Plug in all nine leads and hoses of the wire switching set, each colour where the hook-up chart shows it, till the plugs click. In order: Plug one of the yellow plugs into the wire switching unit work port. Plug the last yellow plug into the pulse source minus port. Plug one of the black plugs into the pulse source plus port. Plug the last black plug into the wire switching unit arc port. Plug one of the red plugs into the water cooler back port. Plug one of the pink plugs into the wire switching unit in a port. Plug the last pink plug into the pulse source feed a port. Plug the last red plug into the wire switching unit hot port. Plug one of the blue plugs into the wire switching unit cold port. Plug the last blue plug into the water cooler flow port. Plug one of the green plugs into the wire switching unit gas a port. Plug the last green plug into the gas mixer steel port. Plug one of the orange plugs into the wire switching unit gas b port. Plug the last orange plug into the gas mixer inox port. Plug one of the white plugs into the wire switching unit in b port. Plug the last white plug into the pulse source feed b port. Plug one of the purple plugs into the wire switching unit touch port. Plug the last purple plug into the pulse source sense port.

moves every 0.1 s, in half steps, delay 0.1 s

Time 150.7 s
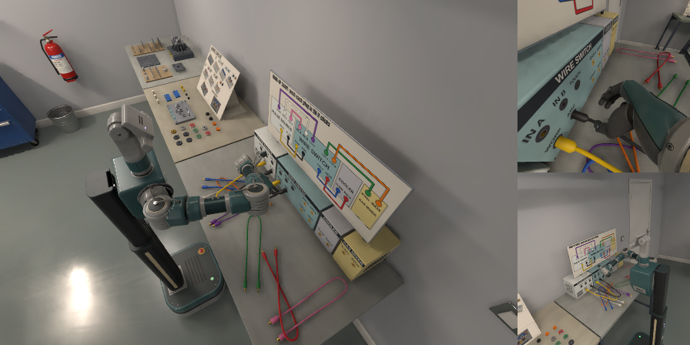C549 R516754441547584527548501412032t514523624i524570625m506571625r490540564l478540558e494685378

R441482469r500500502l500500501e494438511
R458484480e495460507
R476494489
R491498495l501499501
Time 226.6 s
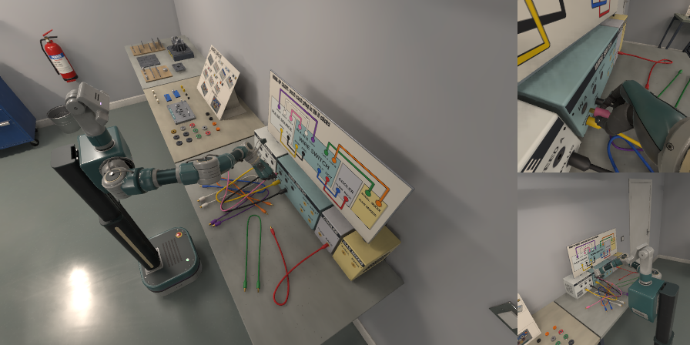C549 R519752462548584527549500413005t516532624i516560625m507546562r490543556l478542551e446678406

Rt504528488i505473487r500501499l500500499
Rt503520493i503480492m500500499
Rt502518494i502483494
Ri503483494
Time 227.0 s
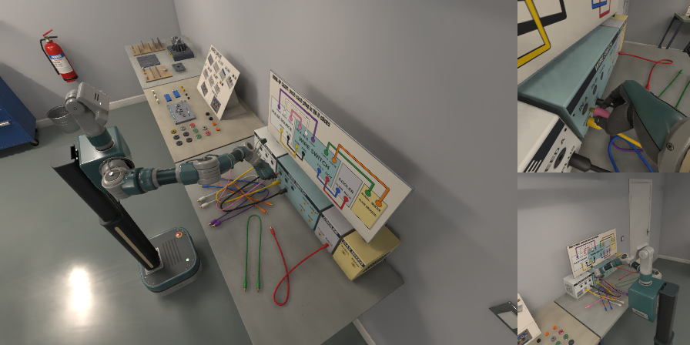C549 R519752462548584527549500413006t517532624i515560625m507546562r490544555l478542550e446678407

Rm500500501l500500501
hold
hold
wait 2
R499500502
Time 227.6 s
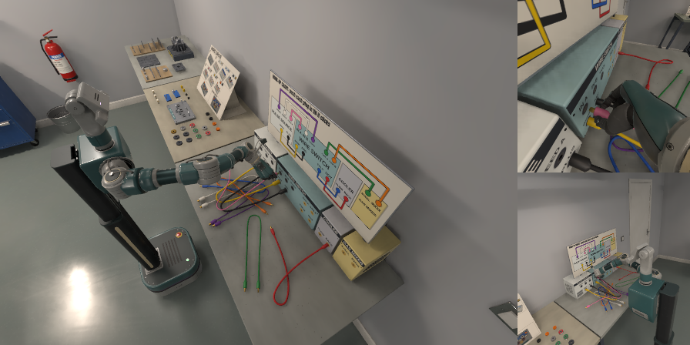C549 R519752462548584527549500413006t517532624i516561625m507546562r490544555l478542551e446678407

R502502505
R504504506
R504504506
R506502507
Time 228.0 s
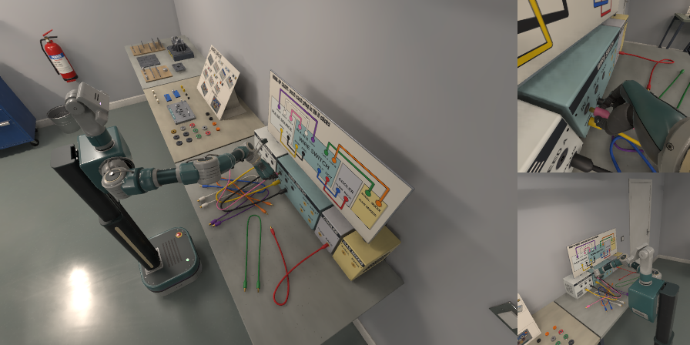C549 R521753463548584527549500413006t517532624i516561625m507546562r490544555l478542551e446679408

R506498507
R508496507499502502500
R506496507496504505500
R505496508496506505500
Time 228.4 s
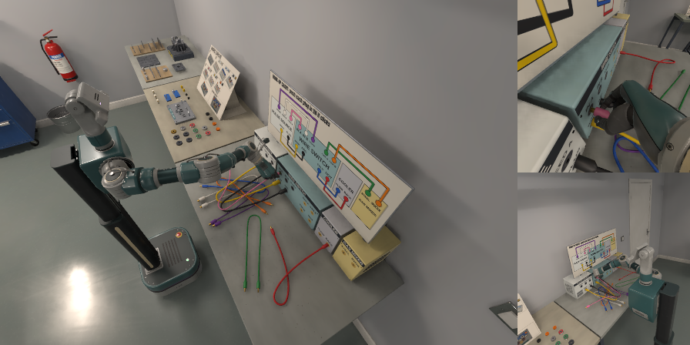C549 R523753464547584526548500412006t517532624i515561625m507546562r490544555l478542551e446681410

R504496508499504504500t503522492i504478491r500499501l501500500
Rt503526490i505474489
Rt504530488i506471486
Rt505533485i507468483
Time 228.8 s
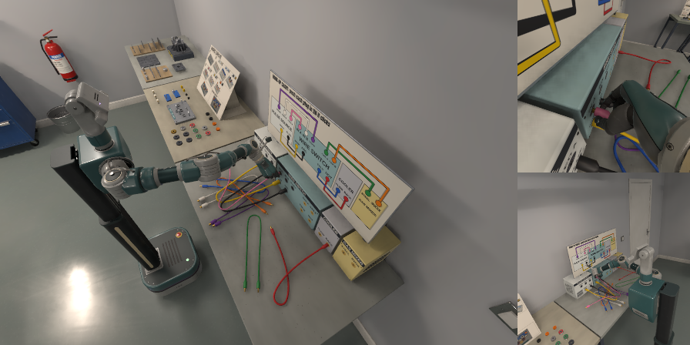C549 R523753465545586524546500411006t516532624i515560625m507546562r490543556l478542551e445682413

Rt505538480i508463478
R502496505500506500500
R507496509500510500500
R508496512500510500500t506537481
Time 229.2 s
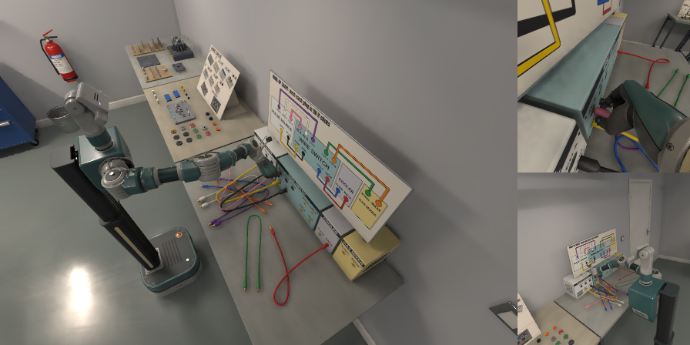C549 R523753465546586522543501410005t516533624i516561625m507546562r490543556l478542551e445682414

R510496512500508500500
R512498513500506500500
R514498514501504498500
R510498512501504498500
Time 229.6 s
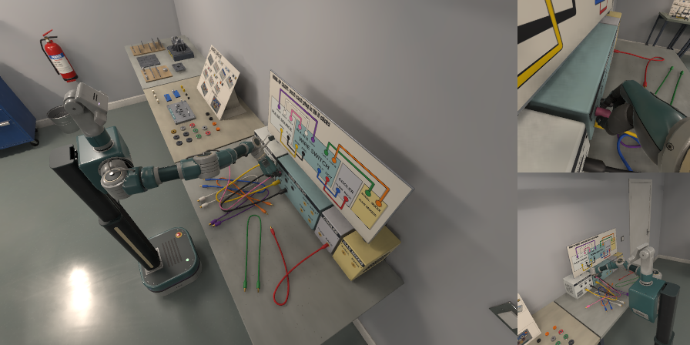C549 R525752466546587519538500407004t513534623i515562625m507546562r490543556l478542551e443685420

Rt507536481
hold
hold
R501496503t504519493i504478492
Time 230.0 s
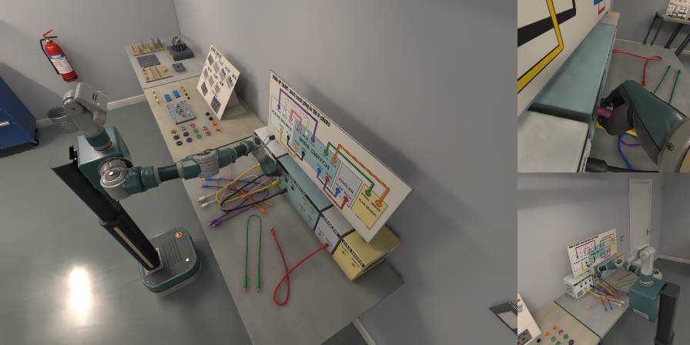C549 R525752466547587518536500407004t511535623i515563625m507546562r490543556l478542551e443686422

R494494498t501500500i500499500
R494494500t500499500i500501500
Rt500499500i500501500
Rt500498500i500500499
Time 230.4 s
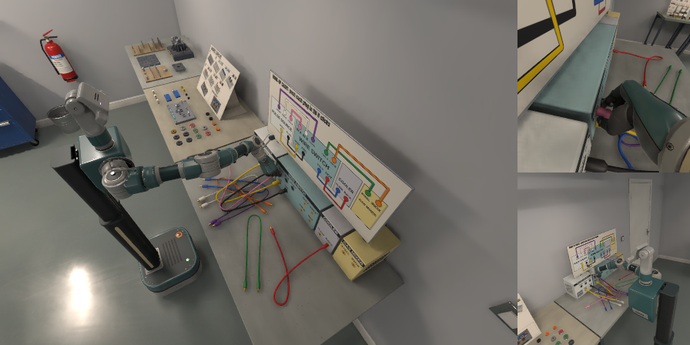C549 R525752467547586519537501407007t511534623i515566626m507546562r490543556l478542551e443685420

R492492499t500497500i500501499
R482480496t501491500i500506499m500498503r500499502l500499503
R471464491498498499500t502494501i500503500m500499506r500497503
R446452490498494499500t502492501i500505500r500498506l501497504
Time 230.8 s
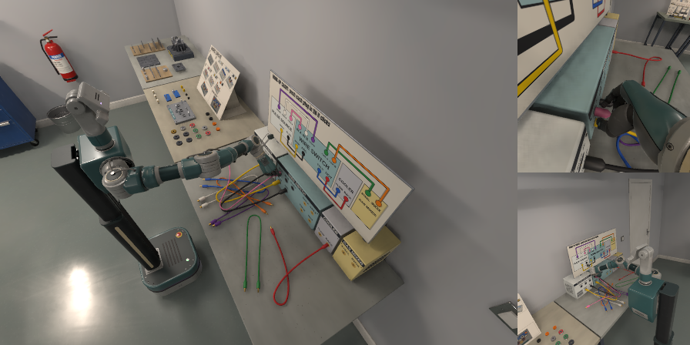C549 R523749466547586519537500407014t512528623i515570625m507544564r490542557l478541552e444683419

R421446494500486500500t502495501i500502500m499500506r500499504l501498504
R400452505500474500500i500501500m499500505r500500503l500500503
R389462518501464498500m500500502r500500502l500500503
R385474534499456497500m500500502r500500502e494456459
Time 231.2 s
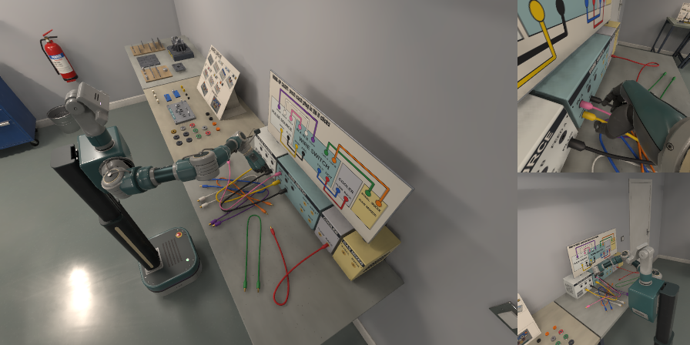C549 R506739466545586525550500413021t514522624i515573625m506544571r490540562l478540557e445671406

R389482546498454499500t501500500m500500502r500500502e493464478
R394488561500452500500r500500502l501500501e493474495
R401492570500450500500m500500502r500500502
R410496575501450498500l500500501
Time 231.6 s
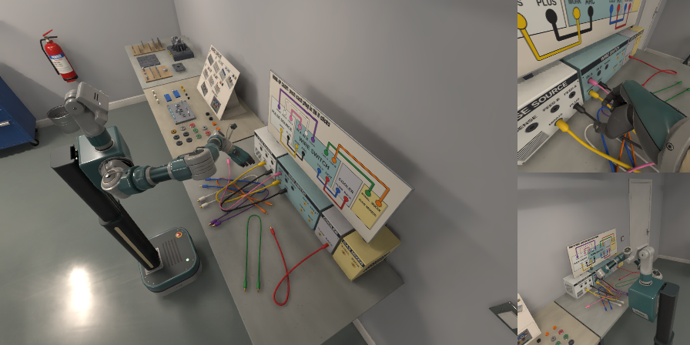C549 R483736477535585539576499435021t515522624i515573625m506544573r490540565l479539559e443663401

R417500580501450498500
R424504583500452500500
R431508583500452500500
R438514579503450499500
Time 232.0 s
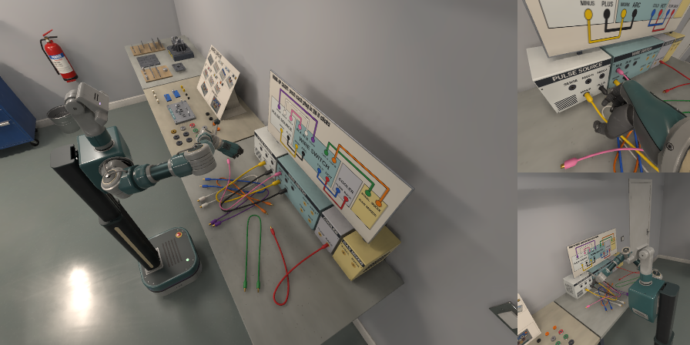C549 R466736495520585549594498465021t515522624i515573625m506544574r490540566l478539559e443662406

R445520573503450499500e500512523
R454530562503450499500e502518518
R461544554503452499500
R472570541503456499500
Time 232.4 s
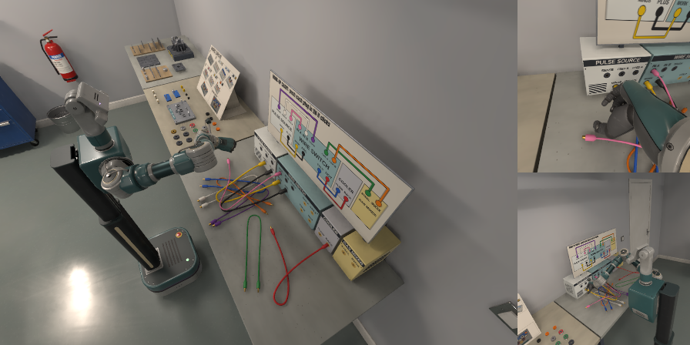C549 R455741510502584554600497501021t515522624i515573625m506544574r490540566l478539559e443664411

R481592529503460499500
R490604515502476501500
R496602505502492501500e504580517
R496582500
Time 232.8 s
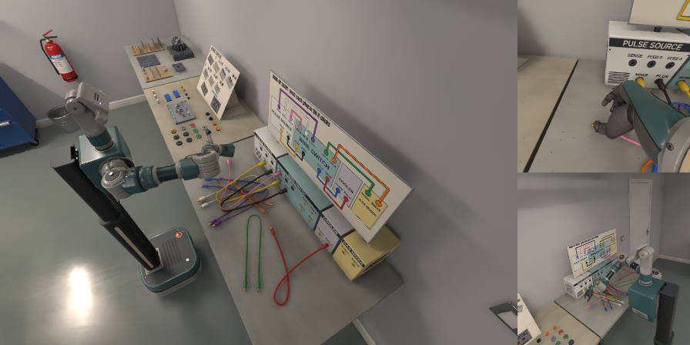C549 R451760515489584554597497524021t515522624i515573625m506544574r490540566l478539559e445677413

R496558499
R498530499
R500510500
hold
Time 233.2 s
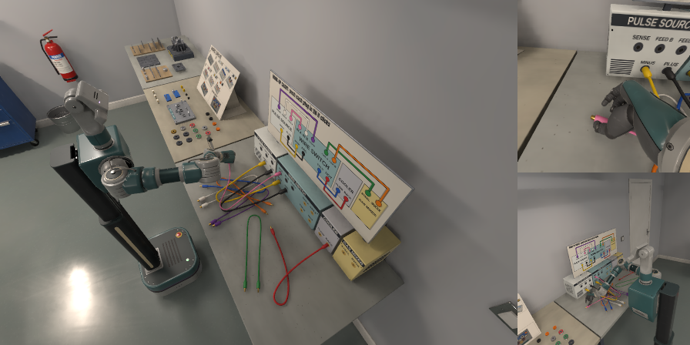C549 R451771515489583554597497524021t515522624i515573625m506544574r490540566l478539560e445688415

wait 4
R497500501
R499500502
hold
hold
hold
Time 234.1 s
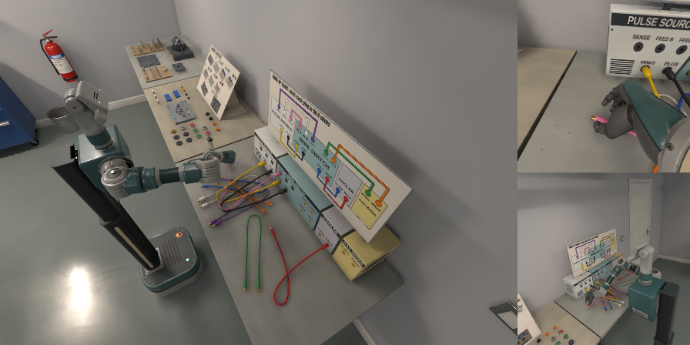C549 R451771515490583554597497524021t515522624i515573625m506544574r490540566l478539560e445688416

R494510500500502500500
R492520499500504500500t500509499i501491499m500500499r500500499l501500499
R494526500t500502500i500498500m500500501r499500500l501500500
R497528501t501506499i501494499m500499500
R497528501t501515496i502485496m500500497r500500498l500500498
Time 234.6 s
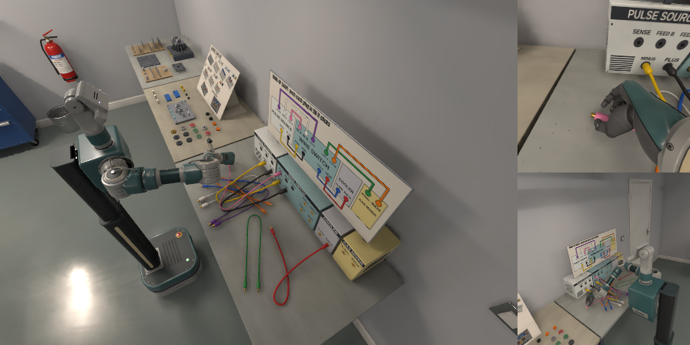C549 R450775515490583554597497522014t515527624i515568625m506544574r490540565l479539559e444691416

R496524500t500498500i500501500m500501500r500500501l500500501
R498514499m500500501l500500501
Rt499490502i498509502m500500502r500500501
R497500501t499496501
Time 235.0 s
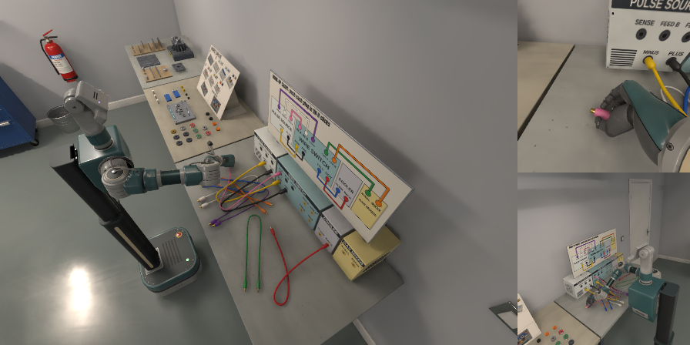C549 R450780515490583554597497522012t516528623i516566625m506544574r490540566l479539560e444695417

Ri500500501
Ri500499500
hold
hold
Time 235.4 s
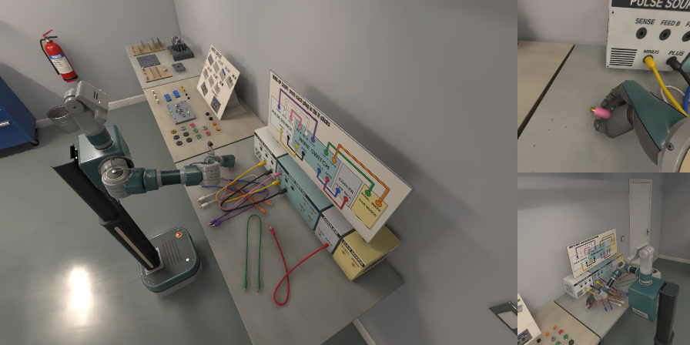C549 R450780515490583554597497522017t515524624i515569626m506544574r490540566l479539560e444695417

R497504501
R497506501t500500501
R497508501
Rt499500500
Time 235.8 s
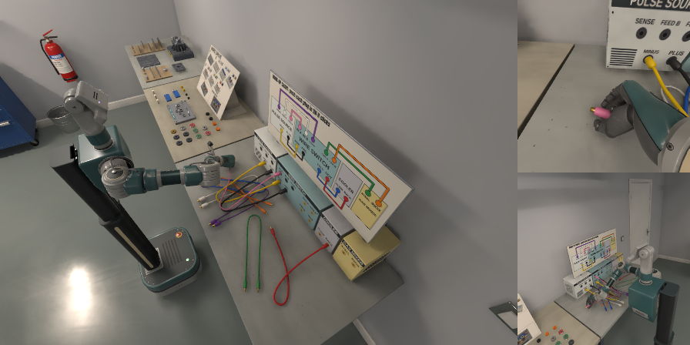C549 R450780515490583554597497522017t516524624i515569625m506544574r490540566l479539560e444695417

R497506501
hold
R497506501t498503500i500497500
Rt498505500i500495500
Ri500495500
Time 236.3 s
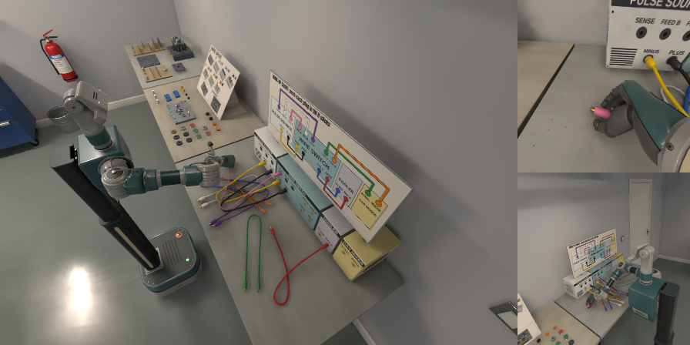C549 R450780515490583554597497522016t517525624i515568625m506544574r490540566l479539560e444695417

Rt498505500i500495500
Rt498505500i500495500
Rt498505500i501495500
Rt498506500i501494500
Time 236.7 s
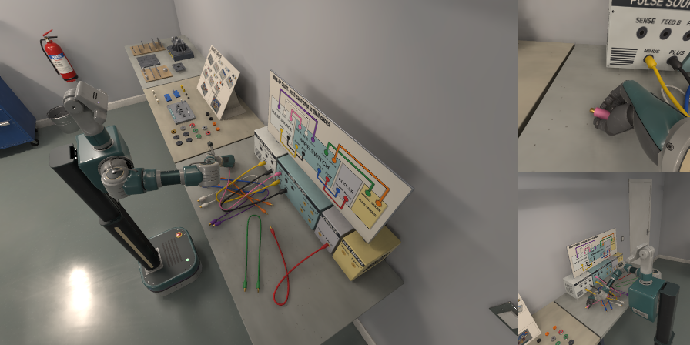C549 R450780515490583554597497522009t517528625i515562626m506544574r490540566l479539560e444695417

Rt498510497i501492497l500500499
Rt500525490i504477490m500500497r500500498l500500498
Rt502539481i507466480r500500497l501500497
Rt503541479i507463478m500500497r500500497
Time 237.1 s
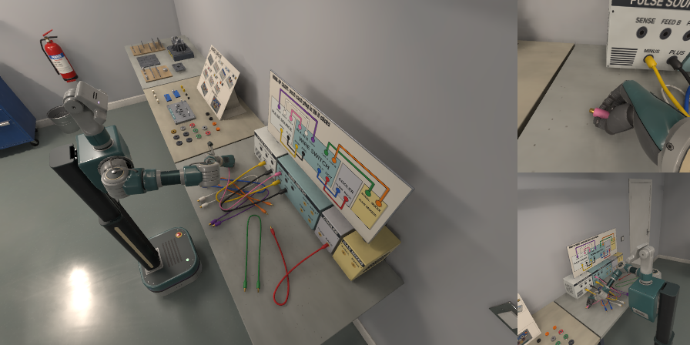C549 R450780515490583554597497522006t518530625i517559625m506544574r490540565l478539559e444696417

Ri506462477m500500497r500500497l501501497
Rm500500497r500500497
R498500499m500500497r500500497l500500498
R498496499m500500497r500500497l500500498
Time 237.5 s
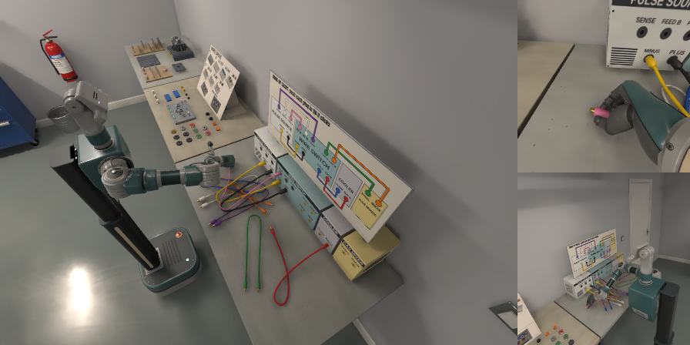C549 R450780515490583554597497522005t518532624i516559625m506544569r490540561l479540555e444696417

hold
R497496501t502533485i507468483m500500497r500501497l500501498
Rt500526490i505475489m500500497l500501498
Rt499519494i503481493m500500497r500501498l500501498
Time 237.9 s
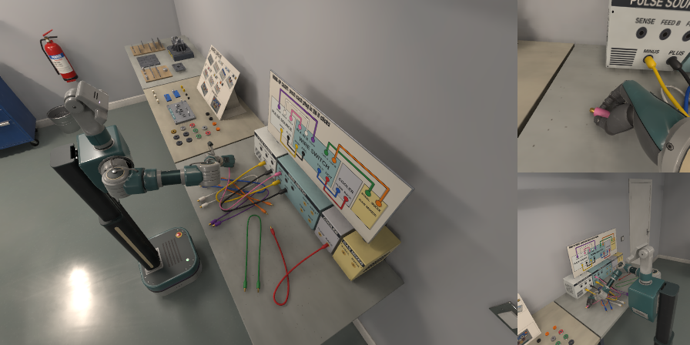C549 R450780515490583554598497522005t518532624i516559625m507544566r490540558l479540553e444695417

R497496501m500501497r500501498
R500478500l500501499
R503454497
R515430493t502520493r499502500e507440486
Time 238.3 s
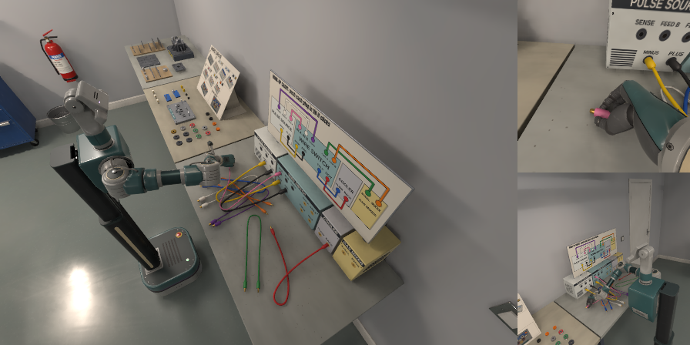C549 R450778515490583554597497522006t516531625i516560626m507545562r490541556l478541551e444694416

R526416488
R541414481t502522492i504479491
R552420475500502500500t502520493i504481492e506452449
R564428466499510502500e504464448
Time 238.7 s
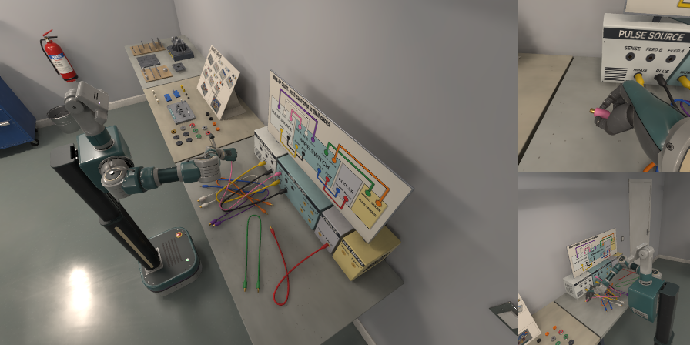C549 R456762512491583555598497522006t516531624i516560626m507545562r490543556l478542551e445681411

R566438461499518504500
R560454460499530504500
R548468462499538504500
R538480467500542506500t503522492i501478491m500500501
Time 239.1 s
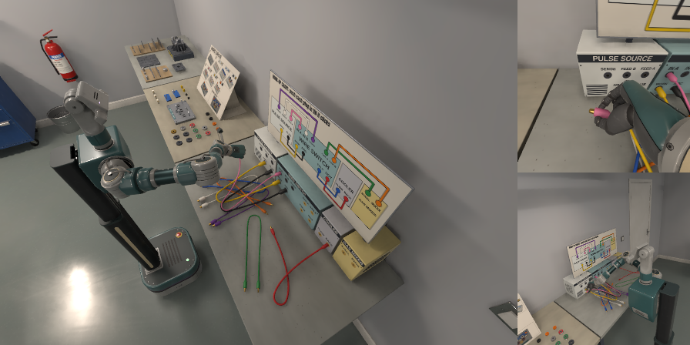C549 R470749504496583555600499509006t517531624i518560626m507545562r489543556l478542551e446673402

R531488469500542506500t503520493i501480492
R526496469500544506500i502481492
R524500470500544506500t502524491i504477490e499498515
R521502472502542507500t502519494i503481493
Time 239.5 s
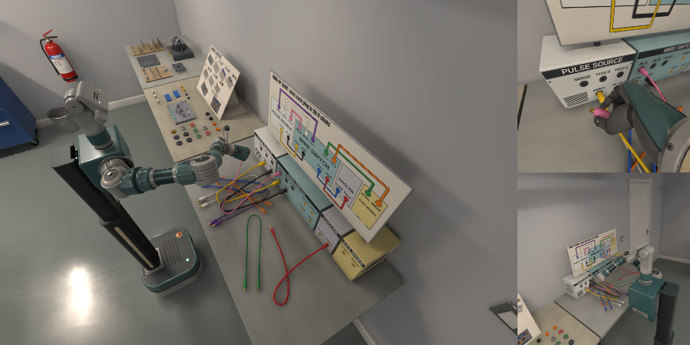C549 R478746497509583555597504478006t518531624i516560625m507545563r489543556l478542551e446672401

R521502474502542505500
R521506474502542505500i499480492
R522508474502544505500
R525508473504544506500i502481492
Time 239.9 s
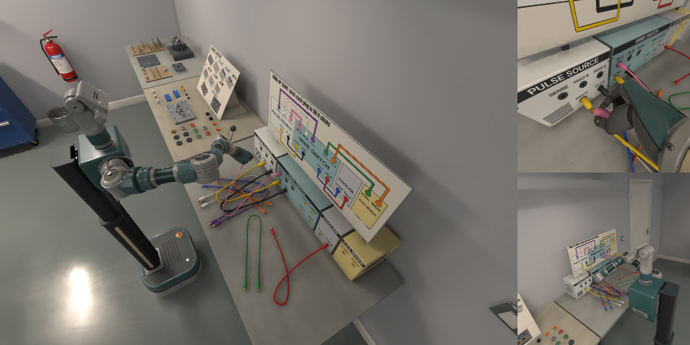C549 R484747491522583551586509449006t518531624i517560626m507545563r489543556l478542551e446673404

R529508473505542504500
R536510473505542504500
R544510474505542504500
R558510481503536503500
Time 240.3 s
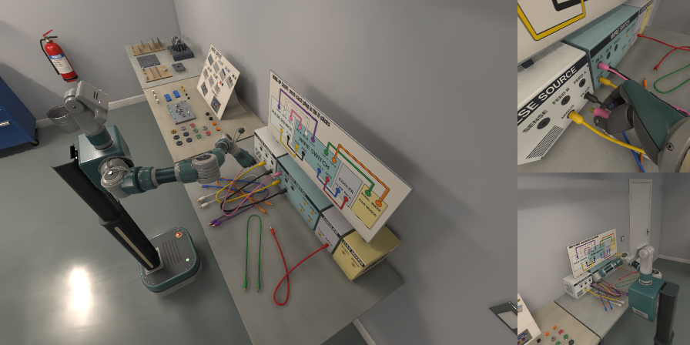C549 R491749485534582545565514425006t518531625i516559625m507545563r489543556l478542551e446676407

R569510487503528503500
R561506497502516501500
R544502503t502524491i504478491
R523498507t502528489i505474488
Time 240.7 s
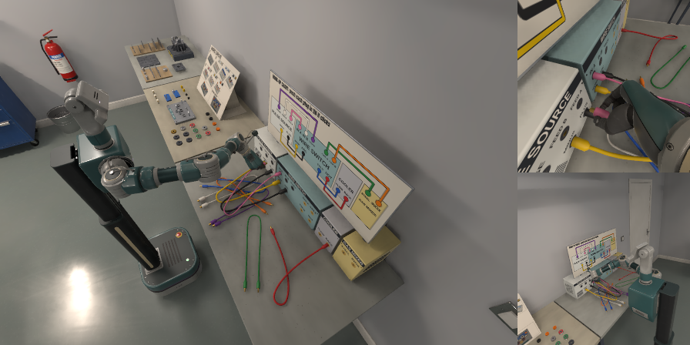C549 R505752481541582539548518414006t518531625i516559625m507545563r489543556l478542551e445681413

Rt501521493i503481493m500500499
R497500501t501520493
hold
hold
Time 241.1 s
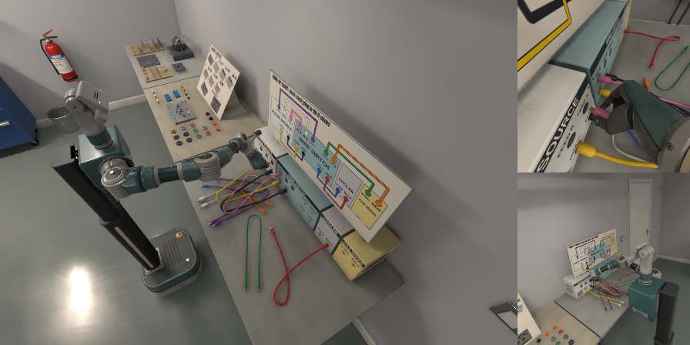C549 R509752482541582539548517414006t518531624i515560625m507545562r489543556l478542551e445682414

hold
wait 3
R497498501
R501498503
R504500506
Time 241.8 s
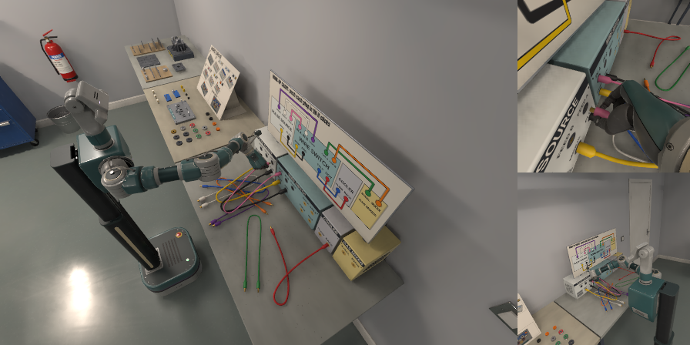C549 R509752482541582539548517414006t518531624i515560626m507545562r489543556l478542551e445682414

R506502507
R506502507
R506500507
R509498505t500519494m500500501
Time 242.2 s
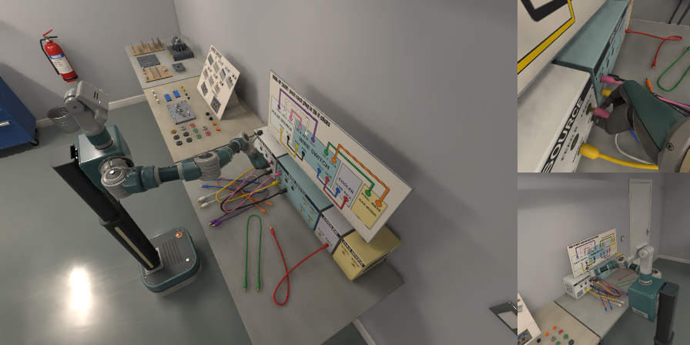C549 R511753483541582539548517414006t518531624i515560626m507545562r489543556l478542551e444683416

R509498505501498498500
R507498505
R505498504501498498500t502521493i504478491
Rt504525490i505474488
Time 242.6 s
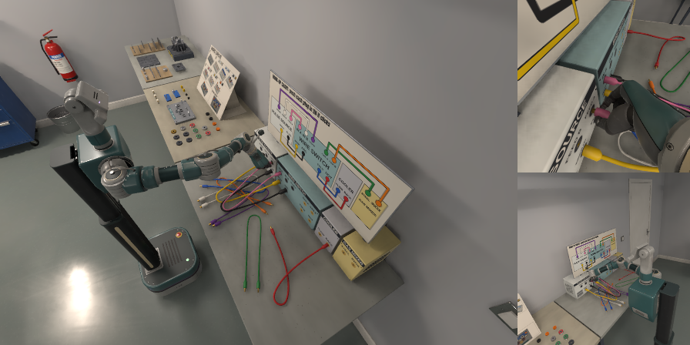C549 R513753484541582540549517414006t516531624i515560626m507545563r489543556l478542551e444684417

R501500503501500498500t504529488i506471486
Rt505533486i507467483
R499498502t505536483i508464480
Rt506539480i509461477
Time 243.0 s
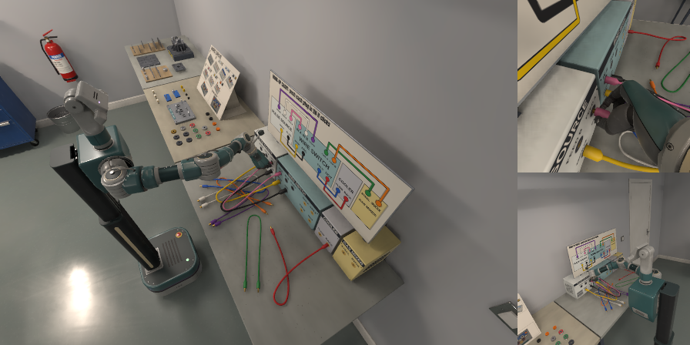C549 R513753484542582540549517414006t517532624i516560625m507545563r489543556l478542551e444684418

R504498506501504498500
R507498509501510498500
R509496510501510498500
R513496511500508500500
